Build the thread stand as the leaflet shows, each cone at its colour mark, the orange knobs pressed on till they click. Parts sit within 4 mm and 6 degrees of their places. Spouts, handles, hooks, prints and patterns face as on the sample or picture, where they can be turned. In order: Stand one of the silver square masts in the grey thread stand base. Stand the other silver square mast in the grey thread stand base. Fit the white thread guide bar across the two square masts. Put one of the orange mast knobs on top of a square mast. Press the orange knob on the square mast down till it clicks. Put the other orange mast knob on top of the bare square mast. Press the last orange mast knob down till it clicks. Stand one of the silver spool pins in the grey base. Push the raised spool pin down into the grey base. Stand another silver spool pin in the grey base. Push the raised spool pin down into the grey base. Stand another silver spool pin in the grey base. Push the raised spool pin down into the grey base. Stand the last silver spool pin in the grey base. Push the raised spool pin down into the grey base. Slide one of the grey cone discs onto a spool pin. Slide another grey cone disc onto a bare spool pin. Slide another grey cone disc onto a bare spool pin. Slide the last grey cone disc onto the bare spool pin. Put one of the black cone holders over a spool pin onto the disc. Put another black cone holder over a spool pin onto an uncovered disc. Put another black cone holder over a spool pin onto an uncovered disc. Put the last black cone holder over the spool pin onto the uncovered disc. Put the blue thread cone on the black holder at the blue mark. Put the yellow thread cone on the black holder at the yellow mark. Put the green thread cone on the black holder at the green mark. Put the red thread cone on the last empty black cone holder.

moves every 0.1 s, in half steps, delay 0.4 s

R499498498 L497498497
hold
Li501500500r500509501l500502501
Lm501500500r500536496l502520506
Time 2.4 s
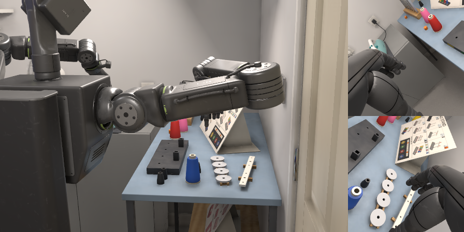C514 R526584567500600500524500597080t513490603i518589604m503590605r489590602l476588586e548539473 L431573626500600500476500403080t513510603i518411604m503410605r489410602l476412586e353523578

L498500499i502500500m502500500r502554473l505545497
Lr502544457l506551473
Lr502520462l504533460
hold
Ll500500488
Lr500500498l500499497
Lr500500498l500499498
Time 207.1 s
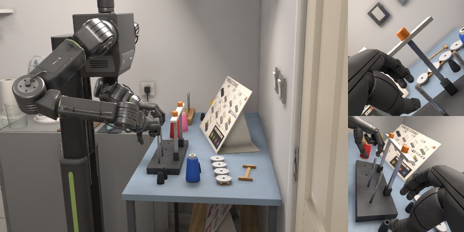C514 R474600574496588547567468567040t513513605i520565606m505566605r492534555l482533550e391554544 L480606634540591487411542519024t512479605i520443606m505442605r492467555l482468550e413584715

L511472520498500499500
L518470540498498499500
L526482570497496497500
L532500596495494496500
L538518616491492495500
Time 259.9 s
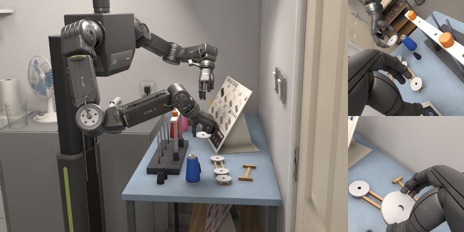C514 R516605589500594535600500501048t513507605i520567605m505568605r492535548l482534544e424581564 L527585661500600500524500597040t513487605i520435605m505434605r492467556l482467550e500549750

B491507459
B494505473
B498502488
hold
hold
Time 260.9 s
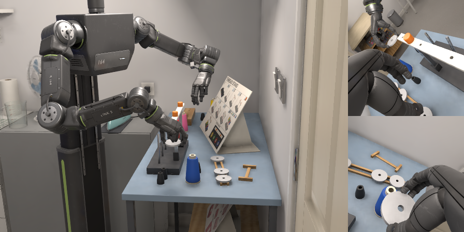C514 R496605577507594534598500480048t513507605i520567605m505568605r492535548l482534544e397581573 L522585645500600500544500590040t513487605i520435605m505434605r492467556l482467550e516549736

hold
R492498506500502500500 L498492501494500498500
R484496514498504499500 L497482503489502495500
R467494530498508499500 L496470505477504492500
R451492542496512501500 L496460507468504489500
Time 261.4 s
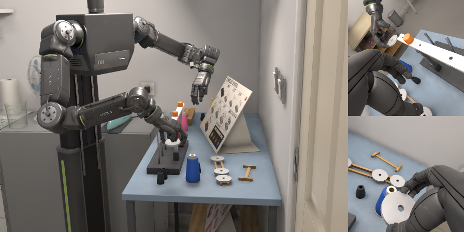C514 R496605577507594534598500480048t513507605i520567605m505568605r492535548l482534544e397581573 L522585645500600500544500590040t513487605i520435605m505434605r492467556l482467550e516549736

R432490552495520503500 L498458508460504487500
R419486552493526502500 L498456508456506486500
R419486554493528502500 L498456508456506486500
R426490556493526502500 L498456508458506486500
R448496562493522502500 L498462506466504488500
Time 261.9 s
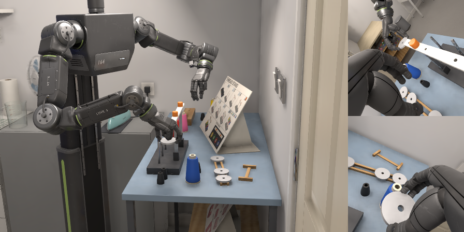C514 R489604583509595531597500474048t513507605i520567605m505568605r492535548l482534544e390583577 L522580646505599484546512588040t513487605i520435605m505434605r492467556l482467550e513545743

R468502564496518501500 L499470504475502491500
R483504555496514501500 L499482502485502494500
R493502542498510501500
R496500524
R497500512
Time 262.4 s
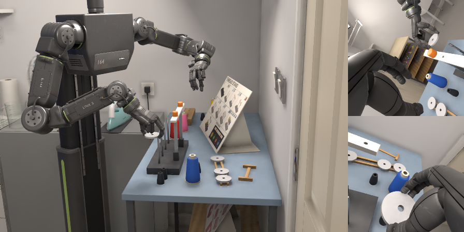C514 R476603595512596525591499458048t513507605i520567605m505568605r492535548l482534544e378586587 L522571646513590458551530581040t513487605i520435605m505434605r492467556l482467550e508537752

hold
L496498499
hold
hold
R502500507
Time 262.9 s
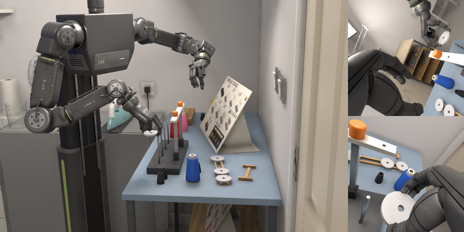C514 R476603600513596523589499454048t513507605i520567605m505568605r492535548l482534544e379587592 L522570646514588455552532579040t513487605i520435605m505434605r492467556l482467550e508536753

R506502514
R513504528
R518506540
R523506546
R524506548
R518508538
R511508526
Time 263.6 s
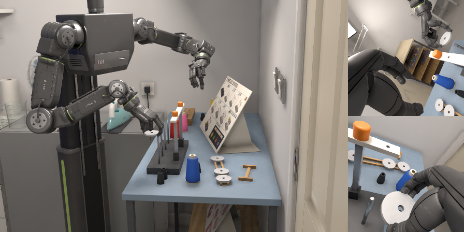C514 R477604603513596523589500454048t513507605i520567605m505568605r492535548l482534544e381589595 L522570646514588455552532579040t513487605i520435605m505434605r492467556l482467550e508536753

R505506514
R500504506
hold
hold
hold
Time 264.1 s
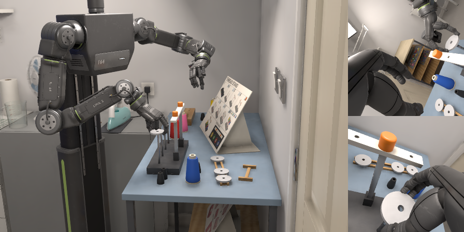C514 R482606611513596523589499454048t513507605i520567605m505568605r492535548l482534544e385591600 L523570646514588455552532579040t513487605i520435605m505434605r492467556l482467550e508536753

hold
R497500497
R497504497
R497508497
R496512499
R496512499
hold
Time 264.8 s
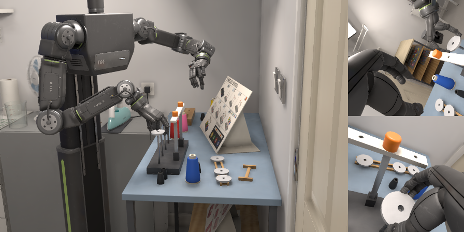C514 R482606611513596523589499454048t513507605i520567605m505568605r492535548l482534544e385591600 L522570646514588455552532579040t513487605i520435605m505434605r492467556l482467550e508536753

hold
hold
R498500499
hold
hold
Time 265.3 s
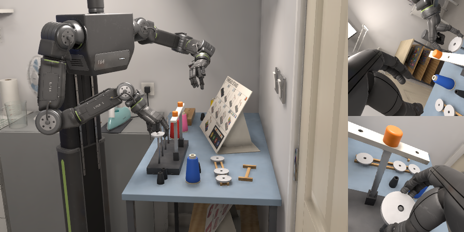C514 R482608611513596523589499454048t513507605i520567605m505568605r492535548l482534544e384591600 L522570646514588455552532579040t513487605i520435605m505434605r492467556l482467550e508536753

R498508499502500499500
R496522499503500497500
R496546499507500496500
R494568498510500494500
R495588496515500492500
R495596496515500492500
R495594496515500492500
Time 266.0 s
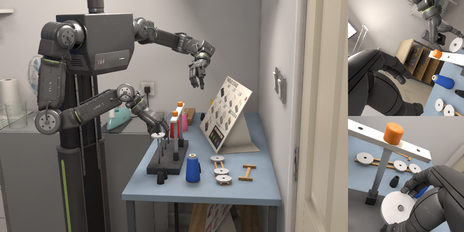C514 R482611611514596524589499454048t513507605i520567605m505568605r492535548l482534544e382590601 L522570646514588455552532579040t513487605i520435605m505434605r492467556l482467550e508536753

R495582496512500493500
R494562498
R496542499
hold
R498510501t500507500i500497500m500498500r500501499l500501500
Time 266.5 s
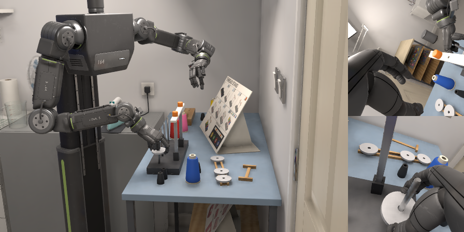C514 R482630611518592534589499454048t513506605i520566605m505568605r492535548l482534544e377589601 L522570646514588455552532579040t513487605i520435605m505434605r492467556l482467550e508536753

Rt500502500i500499500m500499500r500501500
R498504499t500499500i500501500m500501500r500499500l500499500
R498504499t500499500i500501500m500502500r500499500l500499500
Rt500498500i500502500m500503500
Rt500498500i500503500m500504501
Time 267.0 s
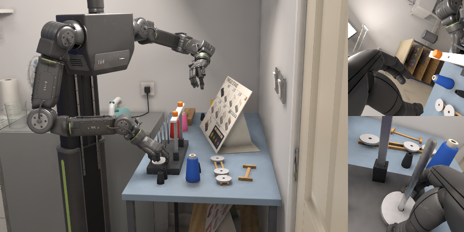C514 R481635611520591536589499454048t513506605i520567605m505568605r492535547l482534543e377589601 L522570646514588455552532579040t513487605i520435605m505434605r492467556l482467550e508536753

Rt500495500i500508500m500509501r500500501l500500501
Rt500493500i500511500m500514501r500500503l500500503
Rt500496500m499516501r499501504
Rt500499500m499514501r500499505l501500504
Rm499510501r500499504
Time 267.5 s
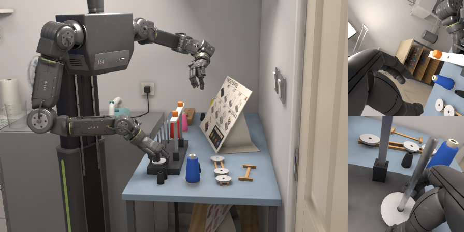C514 R481635611520591535589499454053t513503605i520570605m505568604r492534547l482533543e377589601 L522570646514588455552532579040t513487605i520435605m505434605r492467556l482467550e508537753

R495498495t500501500r500499504l501500503
R491492487r500500502
R483478472500500500500m498501500l500500501
R475458456499500498500m499497500
R468438441496498493500m500494500
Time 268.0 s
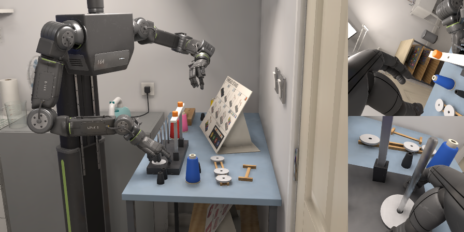C514 R481635611520591535589499454071t512498605i520580605m506585605r492534554l482533548e377589601 L522570646514588455552532579040t513487605i520435605m505434605r492467556l482467550e508537753

R469418433492496485500m501494500
R478402430486492477500
R493392428481490470500
R504390433480490467500m500499500
R507396438481492472500
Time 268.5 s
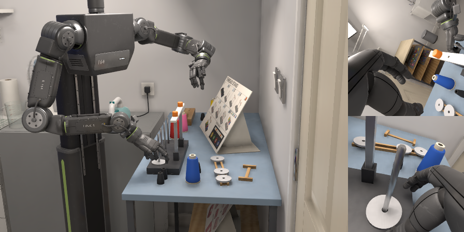C514 R478628603522591534589496454070t512499605i520580605m505583605r492534555l482533550e371586593 L522570646514588455552532579040t513487605i520435605m505434605r492467556l482467550e508536753

R506414450485494479500
R502436463492496485500
R501460475494498490500
hold
hold
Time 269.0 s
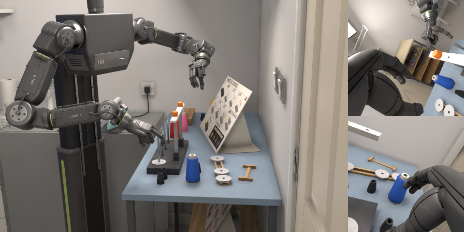C514 R478607589537590525589474461068t512499605i520580605m505580605r492534555l482533550e365578581 L522570646514588455552532579040t513487605i520435605m505434605r492467556l482467550e508536753

hold
hold
hold
hold
hold
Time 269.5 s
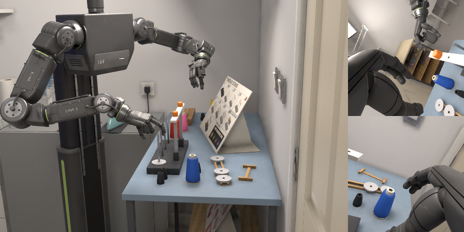C514 R478601585541588522587468463068t512499605i520580605m505580605r492534555l482533550e365576578 L522570646514588455552532579040t513487605i520435605m505434605r492467556l482467550e508536753

L496498501
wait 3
L497498497498500501500
L495492488490498506500
L494480469476492512500e500518492
Re500496494 L496464447459486522500e501528488
L508450427443474532500e501542480
L527444418433460542500e500556471
L556450418432440552500e498568462
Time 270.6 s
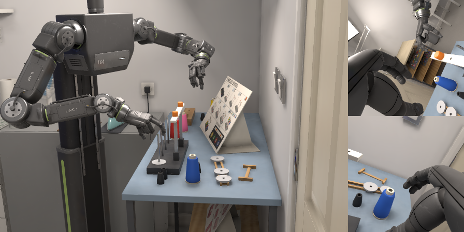C514 R478601585541588522587468463068t512499605i520580605m505580605r492534555l482533550e365576578 L522569644512586451550537578040t513487605i520435605m505434605r492467556l482467550e508538753

L583478425442424561500e496576453
L600522438462412568500
L598584452491408576500e490582437
L570640465521414583500e490578433
L523680475547430586500e490572431
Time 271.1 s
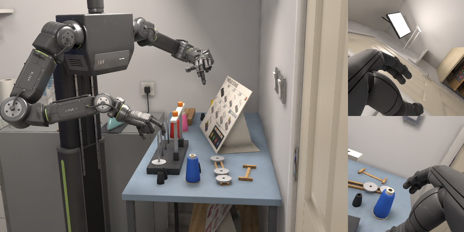C514 R478601585541588522587468463068t512499605i520580605m505580605r492534555l482533550e365576577 L529558627510561421510578562040t513487605i520435605m505434605r492467556l482467550e508548747

L469698485564454584500e490564433
L423692493574476578500e491554435
L394664500570496569500e491542442
R498498501 L391624505561508556500e493532450
R498498501 L407582507546512544500e496522462
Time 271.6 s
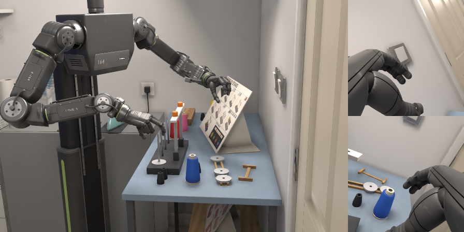C514 R478601585541588522587468463068t512499605i520580605m505580605r492534555l482533550e365576577 L540589620509581442433548556040t513487605i520435605m505434605r492467556l482467550e506564734

L438548508530510527500
hold
hold
hold
hold
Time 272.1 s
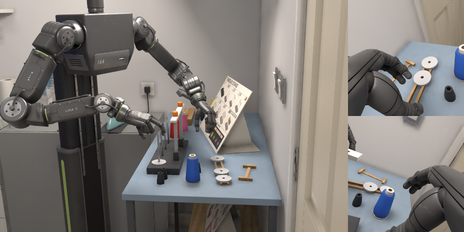C514 R478601585541588522587468463068t512499605i520580605m505580605r492534555l482533550e365576577 L521611622478594474426502568040t513487605i520435605m505434605r492467556l482467550e505570725

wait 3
L499498502
hold
hold
L509504505t500504500i500496500m500496500
L519510507t500510500i500490500m500490500
L535516508t500515500i500485500m500485500
L550520508i500488500
L560522506
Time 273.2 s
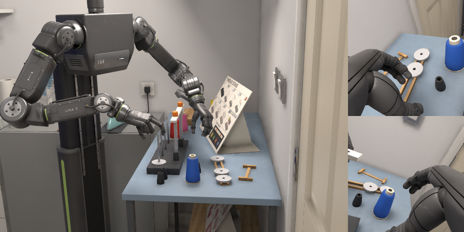C514 R478601585541588522587468463068t512499605i520580605m505580605r492534555l482533550e365576577 L521612622477594475427500568040t513487605i520435605m505434605r492467556l482467550e505570724

L568522510
L574526527498500499500t500501500
L575536546
L564548553
L549558549
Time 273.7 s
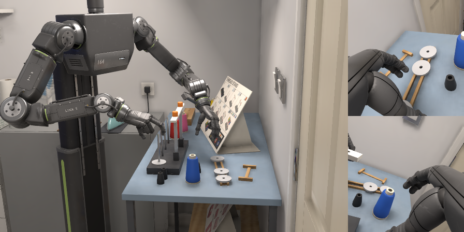C514 R478601585541588522587468463068t512499605i520580605m505580605r492534555l482533550e365576577 L530615623477594475427500568071t513502605i520419605m505419605r492467556l482467550e507568724

L530554535
L515544521500500500500
L504528509
hold
hold
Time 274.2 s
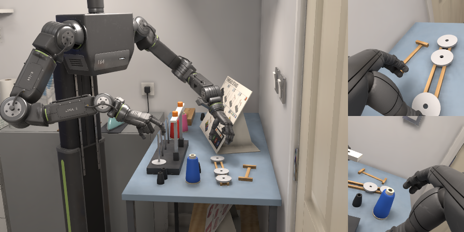C514 R478600585541588522587468463068t512499605i520580605m505580605r492534555l482533550e365576577 L543625631476594475427500568071t513503605i520419605m505419605r492467556l482467550e509566726

hold
L499498502
hold
L498502499
L495508496
